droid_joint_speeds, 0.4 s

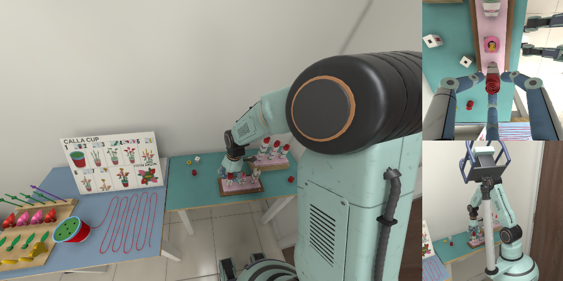R joints -9 18 120 -2 34 -138, 389 61 917, 0 0 -100, -85 53 0, 36, tips 0 -26 146, 23 13 146, -22 12 146. Torso joints 272. Base. Camera 53 199 1523, 69 -9 -72, -13 -99 0

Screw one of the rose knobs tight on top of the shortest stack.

[0.00, 0.00, 0.01, -0.01, -0.01, -0.99, 0.83, 0.000, 0.020, 0.001, -0.017, -0.009, 0.000, 0.017, -0.009, 0.000, 0.000, 0.000, 0.000, 0.000]
